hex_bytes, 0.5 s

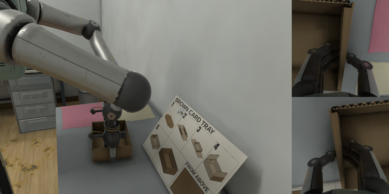R -100 651 681, 0 100 0, -21 0 98, 4, tips 0 -11 139, 23 10 143, 0 11 143, -23 11 143. L -141 651 886, 1 100 0, -21 0 98, 8, tips 0 15 144, 23 -12 144, 0 -11 144, -23 -11 145. Base. Camera 670, 3 45 89, 100 -8 0

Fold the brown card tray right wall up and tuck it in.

7FE8017F5800800800FF3800800800800800800800800800800800800802803582800800800BE18008D180980075080E80075181480074180A800800800
